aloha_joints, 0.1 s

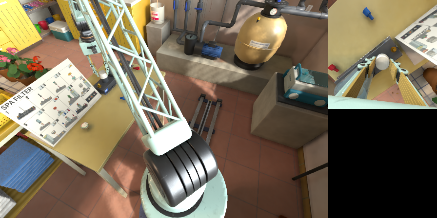R joints 34 53 85 0 42 -168, 768 -506 926, 0 0 -100, 72 69 0, 51. Torso joints 199. Base. Camera 10 141 1623, 25 -57 -78, -92 -40 0
[0.601, 0.924, 1.483, 0.000, 0.732, -2.939, 0.29, 0.199, 0.000, 0.000, 0.000]

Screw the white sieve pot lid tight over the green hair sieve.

[0.601, 0.928, 1.483, 0.000, 0.728, -2.983, 0.24, 0.199, 0.000, 0.000, 0.000]
